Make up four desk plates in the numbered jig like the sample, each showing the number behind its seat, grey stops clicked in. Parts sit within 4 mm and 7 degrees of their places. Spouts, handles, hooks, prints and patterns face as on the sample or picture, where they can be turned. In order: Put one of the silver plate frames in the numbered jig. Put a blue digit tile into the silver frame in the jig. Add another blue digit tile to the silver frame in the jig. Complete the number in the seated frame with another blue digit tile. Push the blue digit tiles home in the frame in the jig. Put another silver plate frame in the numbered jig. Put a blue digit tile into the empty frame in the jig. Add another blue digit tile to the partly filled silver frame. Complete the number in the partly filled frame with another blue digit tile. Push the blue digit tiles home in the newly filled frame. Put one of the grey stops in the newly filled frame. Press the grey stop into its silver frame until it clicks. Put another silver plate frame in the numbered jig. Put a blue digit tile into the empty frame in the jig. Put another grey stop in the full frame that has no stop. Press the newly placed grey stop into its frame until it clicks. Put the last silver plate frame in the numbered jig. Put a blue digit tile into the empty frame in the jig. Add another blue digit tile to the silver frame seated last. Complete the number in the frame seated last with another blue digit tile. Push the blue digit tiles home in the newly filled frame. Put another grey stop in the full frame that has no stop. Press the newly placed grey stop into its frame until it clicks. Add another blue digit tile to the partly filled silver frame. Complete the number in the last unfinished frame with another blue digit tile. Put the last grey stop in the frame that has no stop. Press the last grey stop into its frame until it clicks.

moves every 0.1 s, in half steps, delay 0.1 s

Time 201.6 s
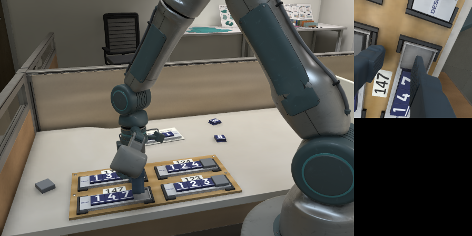C522 R472628433502600491525490404044e521490409

hold
R510496502
R514494503
R510482502
R498470502500500500509
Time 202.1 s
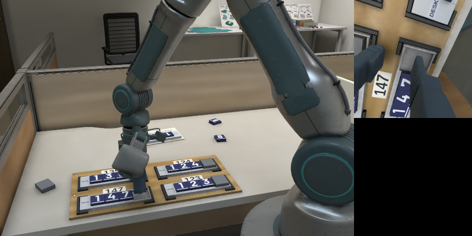C522 R473628434502600491525490404044e523489409

R480462501500496500500
R462462504502490500500
R438470507502484500500
R416478511500480500500
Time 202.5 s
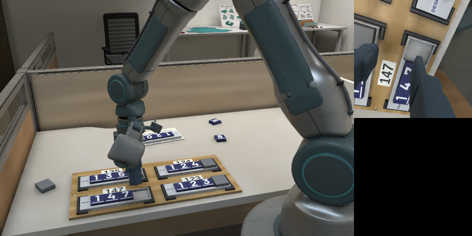C522 R467620435503600492530491405053e522489407

R399486512500476500500
R393492514500474500500
R391496512500474502500
R391500514500474502500
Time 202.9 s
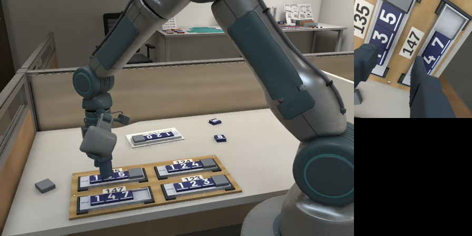C522 R445618437505600492547491412053e509499410

R391504514500474502500
R391510514500474502500
R403518512502476502500
R420524511502480502500
